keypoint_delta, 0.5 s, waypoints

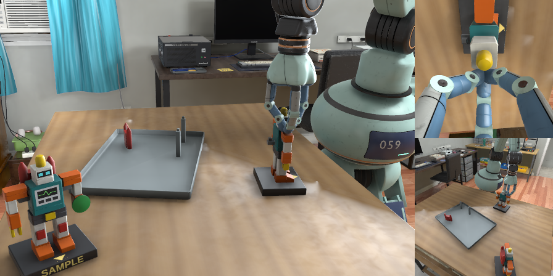R 167 272 811, 0 100 1, 90 0 -44, 0, tips 0 -6 146, 5 3 146, -6 3 146. Base. Camera 423, 0 35 94, 100 -1 0

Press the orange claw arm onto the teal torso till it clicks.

R498474502481499510519499491t500472502i519510500m478513501 B500500500
